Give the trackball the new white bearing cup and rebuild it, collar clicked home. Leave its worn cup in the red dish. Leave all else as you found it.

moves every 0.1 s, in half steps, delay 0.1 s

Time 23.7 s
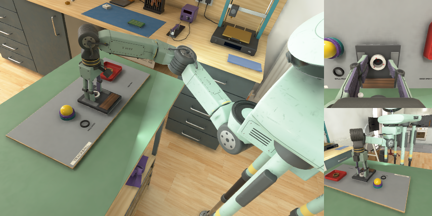C544 R450650416500600499540500591055e537609432

hold
R499486499
R496462496
R483446477
R459446447
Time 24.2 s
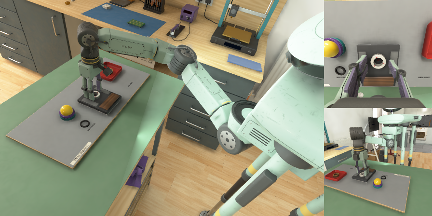C544 R450648416500600499540500592056e536607431

R439460421500500500518
R428482409
R433500416
R440512426
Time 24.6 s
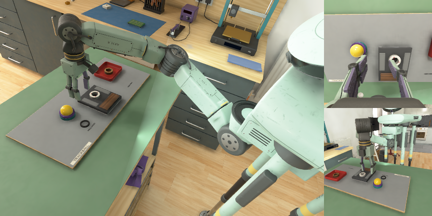C544 R439638402500600499540501591060e524603418

R459520450501500501500
R476526473
R490520491
R496510496
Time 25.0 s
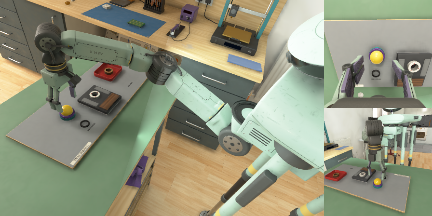C544 R430641391501600500540500591074e515605407

hold
hold
hold
hold
R503518500
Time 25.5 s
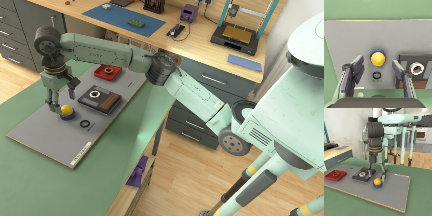C544 R429643390500600500540500592074e515605407

R503534500
R500544500
R500540500
R500532500
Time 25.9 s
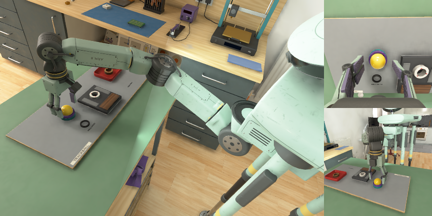C544 R429649390500600500540500591074e515608409

R500526500
R500518500
R500514500
hold
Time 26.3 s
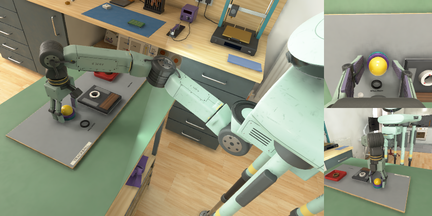C544 R429654390500600500540500592074e515611411

hold
R500500500500500500472
hold
hold
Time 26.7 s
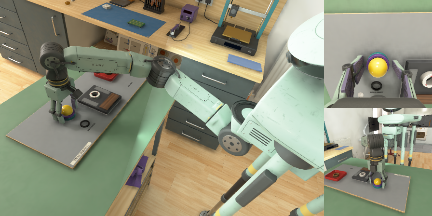C544 R429655390500600500540500592074e515611411

hold
hold
hold
hold
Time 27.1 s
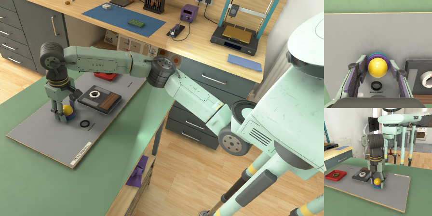C544 R429655390500600500540500591056e515611411

hold
hold
hold
R500482500
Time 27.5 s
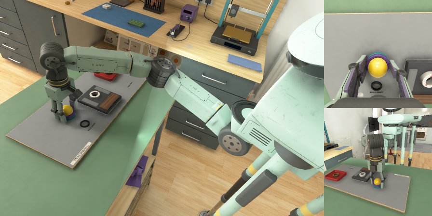C544 R429655390500600500540500591056e515611411

R500464500
R501450499
R501450499
R500458500
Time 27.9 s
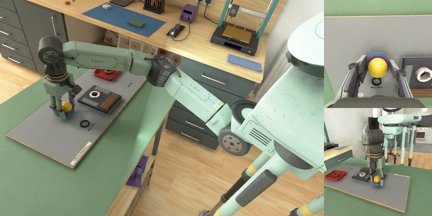C544 R429649390500600500540500591056e515608410

R500472500
R500486500
hold
hold
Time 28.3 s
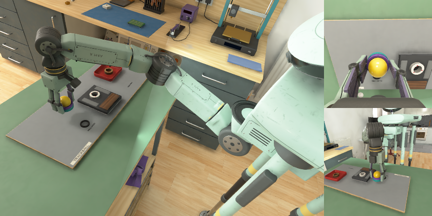C544 R429643390500600500540500591056e515605407

hold
R514500518
R529500539
R548498564
R560498574
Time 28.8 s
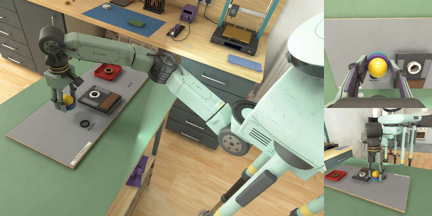C544 R432643394500600500540500592056e518605411

R563500580
R558502573
R549504562
R538508547
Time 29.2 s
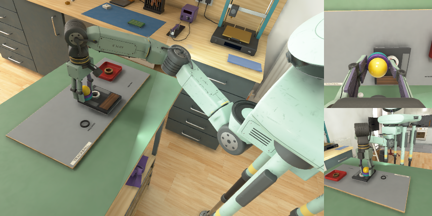C544 R444643409499600500540500591056e531605425

R523512528
R511514515
R505510507
hold
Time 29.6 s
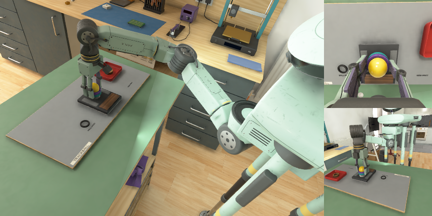C544 R450646416500600500540500592056e537607431

hold
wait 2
R499504499
R499512499
R499516499
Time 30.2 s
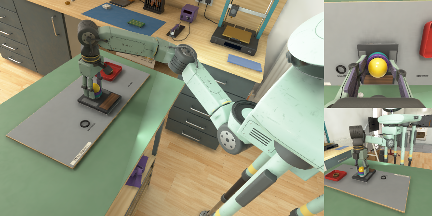C544 R450646417500600500540500591056e537607431

R500516500
R500516500
R501516501
R500516500
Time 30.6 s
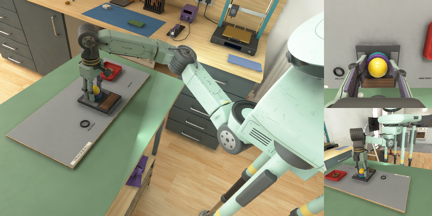C544 R450650416500600500540500591056e537609432

R500520500
R500522500
hold
hold
R500512500
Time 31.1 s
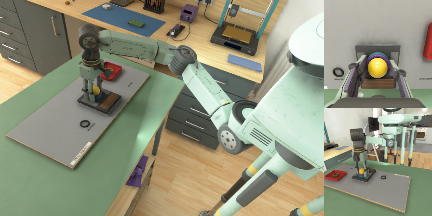C544 R450650417499600500540500591056e537609432

R500504500
R500500500
R499496499
hold
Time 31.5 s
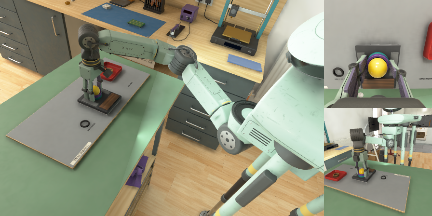C544 R450650417500600500540500591056e537609432

hold
hold
R500498500500500500516
hold
hold
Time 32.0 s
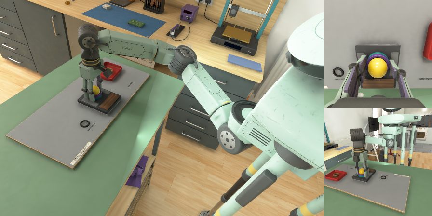C544 R450650417500600500540500591057e537609432

hold
hold
hold
R500498500500500500540
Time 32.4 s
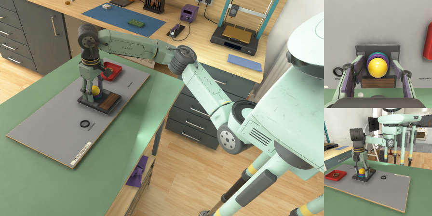C544 R450650416500600500540500591072e537609431

R500482500500500500540
R501458499500500500540
R503434497500500500540
R505416497500500500535
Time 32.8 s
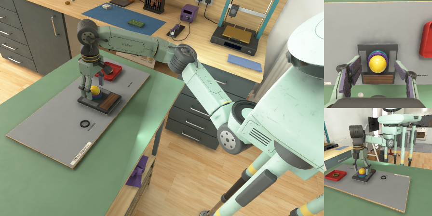C544 R450644416500600500540500591089e537607431

R511408497
R515414495
R519426490
R522442490
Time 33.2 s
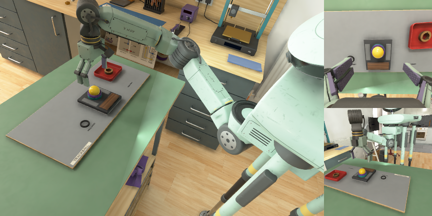C544 R452628416500600500540500591119e536598427

R521462492
R517480493
R511492497
hold
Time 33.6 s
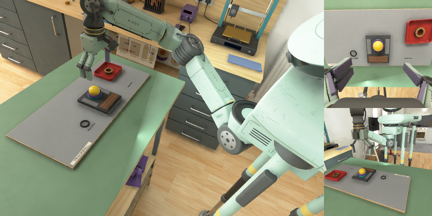C544 R457618414500600500540500591120e538593426

R500500500
hold
hold
hold
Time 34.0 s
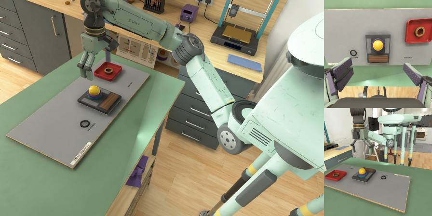C544 R457618413500600500540500591120e539593426

hold
hold
hold
hold
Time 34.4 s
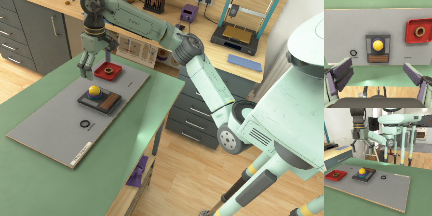C544 R457618413500600500540500591120e539593426

hold
hold
hold
hold
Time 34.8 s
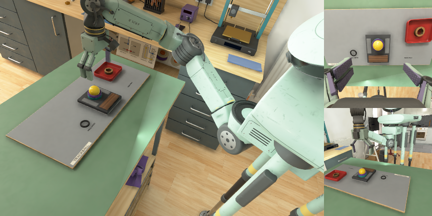C544 R457618413500600500540500591120e539593426

done
